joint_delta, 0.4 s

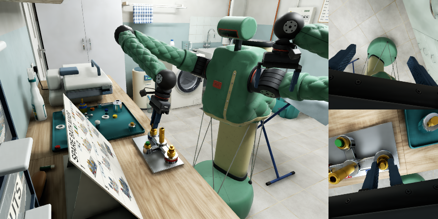R joints 116 27 -111 115 -88 76 -77, 692 -5 943, 25 -8 -96, -30 -96 0, 21. L joints 131 78 -90 136 -54 110 -85, 416 361 1157, -1 0 -100, 50 -86 0, 110. Torso joints 528. Base. Camera 1226 622 1384, -63 -66 -41, -73 68 2

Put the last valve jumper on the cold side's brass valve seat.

R498500499501498499501479 B500500500
